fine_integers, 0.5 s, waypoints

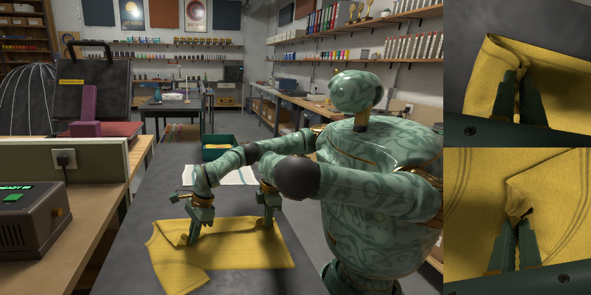R 641 24 824, 22 8 -97, 38 -92 1, 6. L 383 -37 831, 0 0 -100, 0 100 0, 8. Base. Camera 634 690 1349, -11 -94 -32, -99 11 2
64099,2401,82399,-30204,-6009,-3665,645,38348,-3698,83084,-76,-31384,19,759,0,0,0

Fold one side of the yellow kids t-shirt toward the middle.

63751,3247,82390,-30261,-6035,-3739,145,38345,-2908,83115,-76,-31377,19,259,4,-7,-3
